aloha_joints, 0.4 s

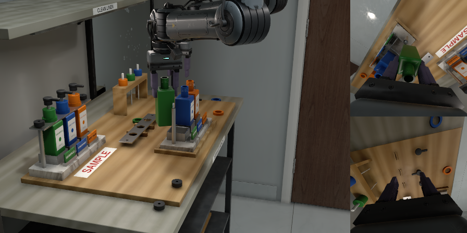R joints -6 1 22 87 -19 -81 -93, 363 -369 147, 0 0 -100, -100 -1 0, 58. L joints -6 6 -39 96 -20 -88 -1, 288 16 188, 0 0 -100, 86 51 0, 49. Torso joints 786. Base. Camera -126 1246 580, 28 -90 -34, -96 -30 0
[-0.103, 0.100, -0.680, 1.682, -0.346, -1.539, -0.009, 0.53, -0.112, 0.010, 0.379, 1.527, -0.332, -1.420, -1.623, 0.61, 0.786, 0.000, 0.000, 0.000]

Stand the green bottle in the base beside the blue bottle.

[-0.088, 0.138, -0.773, 1.674, -0.529, -1.505, -0.218, 0.46, -0.112, 0.010, 0.378, 1.527, -0.331, -1.419, -1.623, 0.61, 0.786, 0.000, 0.000, 0.000]
